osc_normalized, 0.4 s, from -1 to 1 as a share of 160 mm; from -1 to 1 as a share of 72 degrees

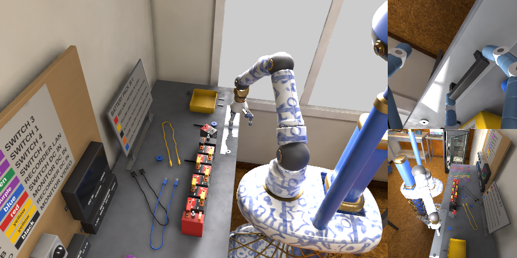R 256 -458 31, -1 0 -100, 100 0 -1, 109, tips 0 -71 146, 52 26 148, -53 26 148. Base. Camera 304 771 1075, 11 -73 -67, -99 -16 2

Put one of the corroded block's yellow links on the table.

[0.001, -0.001, 0.108, 0.000, 0.000, 0.000, -0.71, 0.000, 0.014, 0.007, 0.027, 0.030, -0.003, -0.031, 0.037, -0.006, 0.000, 0.000, 0.000]
